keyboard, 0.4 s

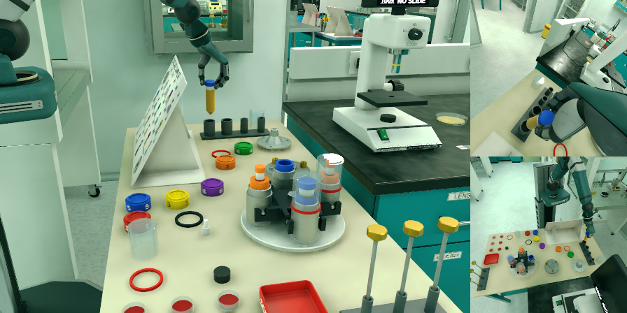R -80 296 1317, -24 96 11, 95 21 22, 26, tips 16 25 125, 21 66 125, 4 67 126. Base. Camera 485, 0 39 92, 100 0 0

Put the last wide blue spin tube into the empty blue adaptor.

> d32 r16 s75 e9 x15
